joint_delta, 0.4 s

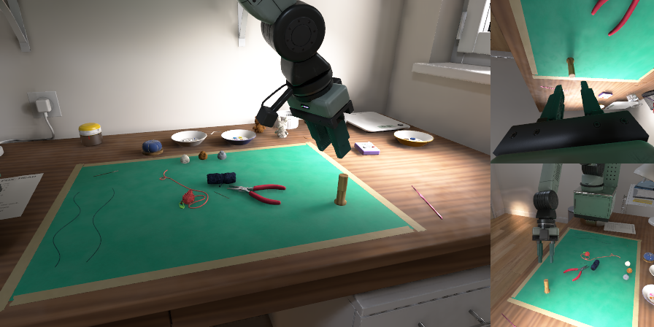R joints 13 61 17 76 -4 17 -25, 692 -25 132, 47 17 -87, -34 94 0, 33. Camera 411 -501 327, 22 89 -40, 97 -24 -1

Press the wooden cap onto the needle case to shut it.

done
